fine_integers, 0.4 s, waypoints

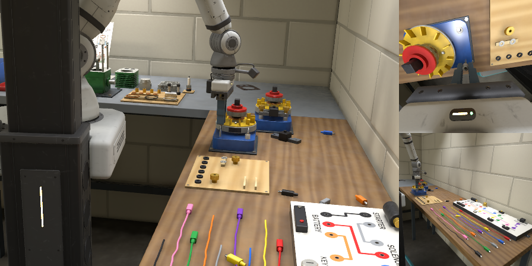R 262 -388 86, 0 0 -100, -98 22 0, 13. Base. Camera -1195 -299 473, 96 -2 -28, -1 -100 4
26190,-38800,8606,-19601,24535,-30,1323,0,0,0

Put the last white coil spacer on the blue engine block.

26206,-38816,7391,-19607,24544,-48,8,-19,-1,-1
